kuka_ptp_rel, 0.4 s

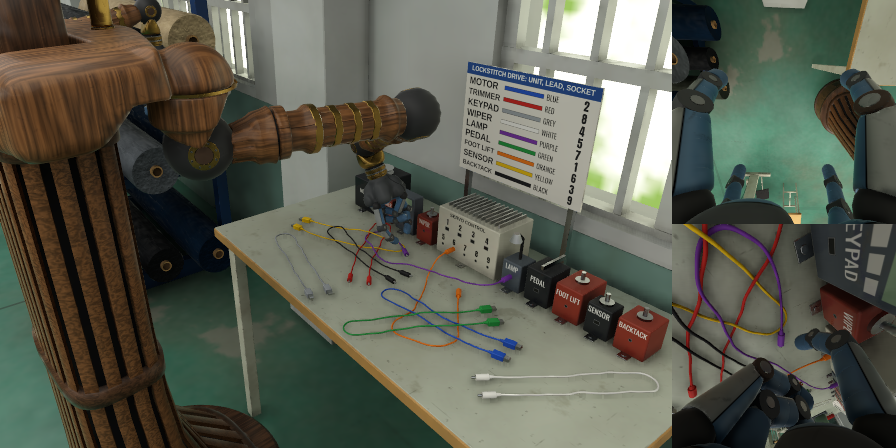R joints 20 92 -116 91 76 -84 148, 721 -139 865, 13 -40 -91, 24 -88 42, 0, tips 0 33 125, 34 0 179, 0 -29 67, -35 0 179. L joints 107 96 -75 115 102 -100 142, 400 650 1162, 0 0 -100, 67 -74 0, 195, tips 0 110 179, 110 0 179, 0 -110 179, -110 0 179. Torso joints 330. Base. Camera -351 -1149 1640, 57 69 -45, 77 -64 -2

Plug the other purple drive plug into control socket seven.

R: PTP_REL {A1 -1.12, A2 -2.20, A3 0.15, A4 -2.11, A5 -3.06, A6 -0.63, A7 13.41}
L: PTP_REL {A1 0.04, A2 -0.22, A3 -0.27, A4 0.14, A5 -0.30, A6 0.17, A7 0.01}
SET_torso({t1 3.3})
